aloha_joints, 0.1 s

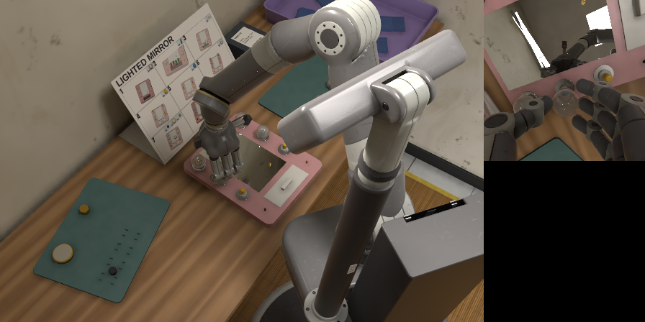R joints -5 28 31 120 -35 44 -150, 448 237 100, 0 0 -100, -98 -18 0, 36, tips 0 -28 175, 30 24 177, 0 31 179, -30 23 177. Torso joints 734. Base. Camera -357 431 1270, 55 -18 -81, -31 -95 0
[-0.082, 0.485, 0.540, 2.102, -0.603, 0.762, -2.626, 0.24, 0.000, -0.028, 0.175, 0.030, 0.024, 0.177, 0.000, 0.031, 0.179, -0.030, 0.023, 0.177, 0.734, 0.000, 0.000, 0.000]

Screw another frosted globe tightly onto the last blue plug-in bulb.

[-0.100, 0.515, 0.520, 2.107, -0.623, 0.722, -2.589, 0.14, 0.000, -0.022, 0.173, 0.030, 0.024, 0.177, 0.000, 0.020, 0.176, -0.030, 0.023, 0.177, 0.734, 0.000, 0.000, 0.000]
